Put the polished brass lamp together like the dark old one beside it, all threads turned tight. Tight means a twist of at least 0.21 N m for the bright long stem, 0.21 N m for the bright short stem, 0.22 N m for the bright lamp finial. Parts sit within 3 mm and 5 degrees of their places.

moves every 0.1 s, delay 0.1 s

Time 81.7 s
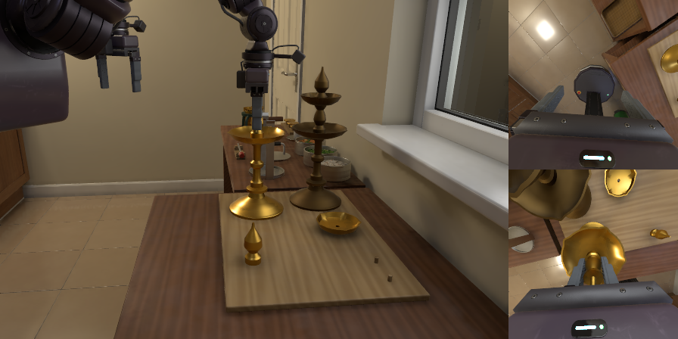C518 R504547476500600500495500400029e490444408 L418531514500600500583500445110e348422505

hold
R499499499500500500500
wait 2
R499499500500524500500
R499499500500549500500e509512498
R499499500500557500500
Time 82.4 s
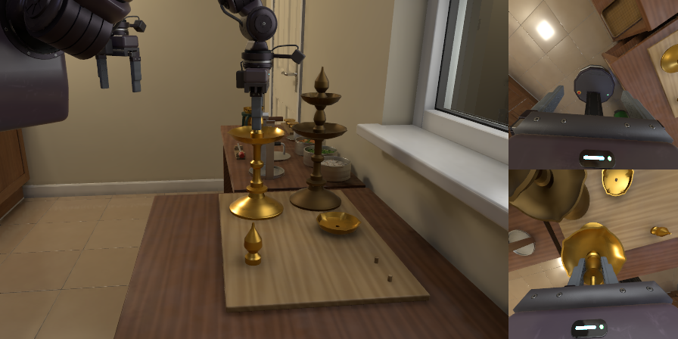C518 R504547476500600500481500402028e490444408 L418531514500600500583500445110e348422505

R499499499500557500500
R499499499500557500500
R499499499500558500500
R499499499500558500500e508511499
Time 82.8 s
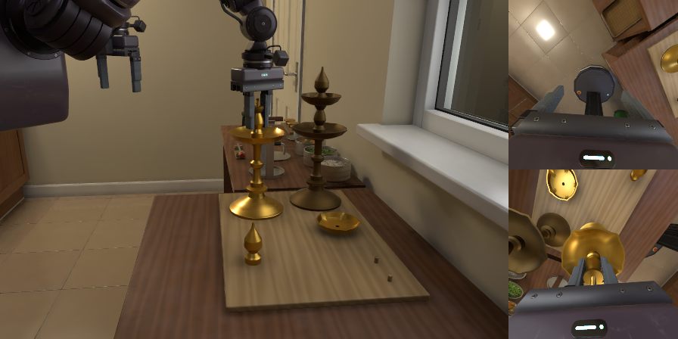C518 R504547476500600500413500451028e494449406 L418531514500600500583500444110e348423505

R499499499500557500500
R499499499500557500500
R499499500500558500500
R499499500500558500500
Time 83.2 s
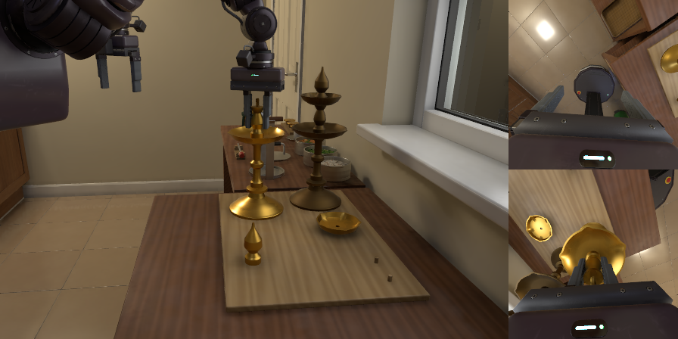C518 R504547476500600500406500535028e496453405 L418531514500600500583500445110e348422505

R499499499500557500500e500500502
R499499499500557499500
R499499499500557499500e499498503
R499499499500558500500
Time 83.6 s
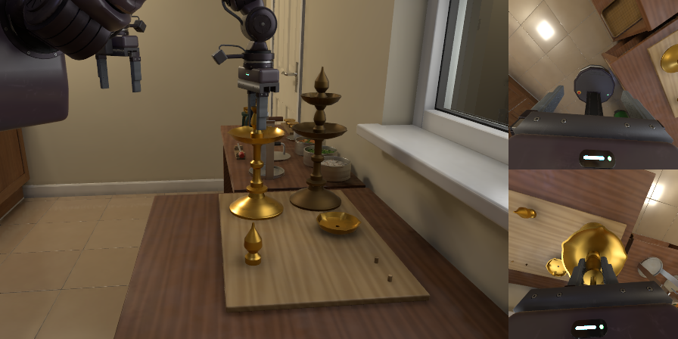C518 R504547476500600500477500597028e497455404 L418531514500600500583500444110e348422505

R499499499500558500500
R499499499500557500500e498497504
R499499500500557500500
R499499500500558500500
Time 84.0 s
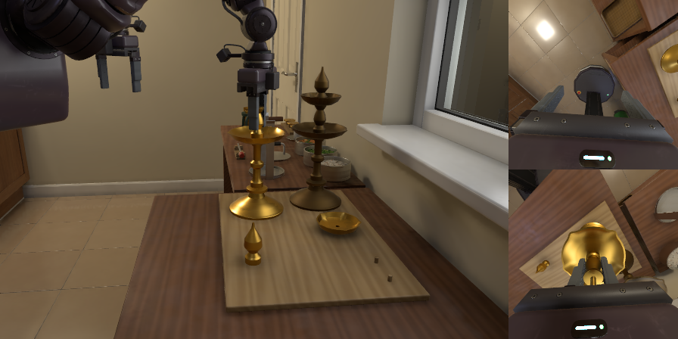C518 R504547476500600500560500580028e497455404 L418531513500600500583500444110e348423505

R499499499500558500500e499497503
R499499499500557500500
R499499499500557500500
R499499499500558500500e499497504
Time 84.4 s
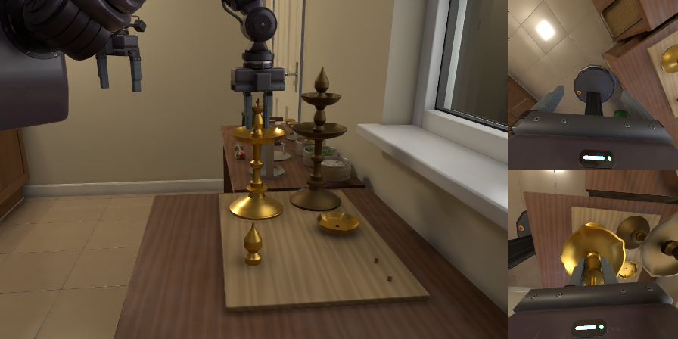C518 R504547476500600500599500516028e497455404 L418531514500600500583500445110e348422505

R499499500500558500500
R499499500500558500500
R499499499500554500514
R499499499500537500500
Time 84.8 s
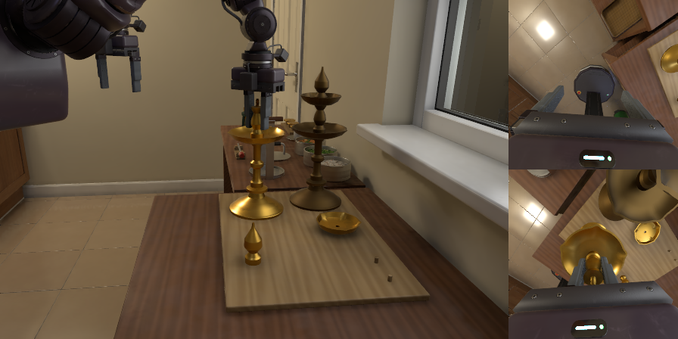C518 R504547476500600500575500434028e497455404 L418531513500600500583500444110e348422505

R499499499500518500500
R499499499500506500500
hold
R498499500500500500500
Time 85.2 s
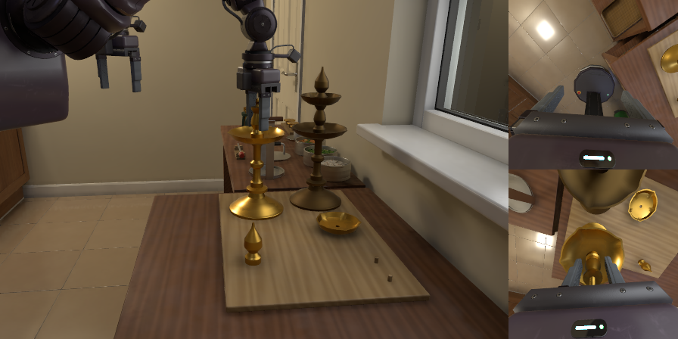C518 R505547475500600500547500412042e498457404 L419531513500600500583500444110e348422505

hold
hold
hold
R498499499500476500500
R498499499500451500500
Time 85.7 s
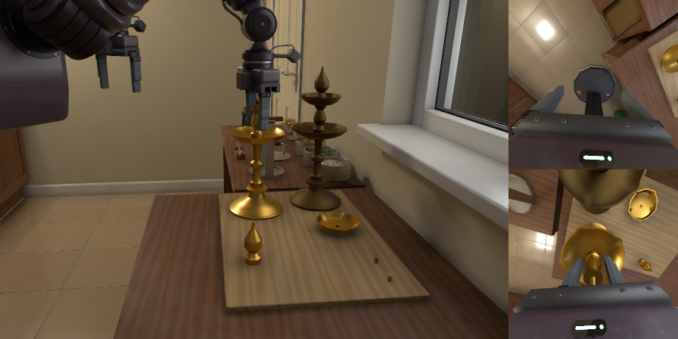C518 R505547476500600500547500412042e498456404 L418531514500600500583500444110e348422505

R499499500500443500500
R499499500500442499500
R499498500500442499500e496493504
R498499499500442500500
